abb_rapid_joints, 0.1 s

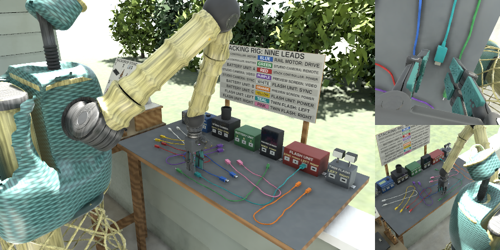R joints 137 23 14 135 -84 -27 -8, 511 -214 45, 0 0 -100, -100 9 0, 40. Torso joints 658. Base. Camera -338 -1051 739, 64 67 -38, 71 -70 -2
MoveAbsJ [136.9,23.4,14.1,135.1,-83.5,-26.7,-7.7], vmax, fine, tool0;
g_MoveTo 39.9;
Set_torso [658.0];
Set_base [0.0,0.0,0.0];

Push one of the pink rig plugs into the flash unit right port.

MoveAbsJ [139.6,25.9,15.4,134.5,-77.4,-30.2,-13.1], vmax, fine, tool0;
g_MoveTo 40.1;
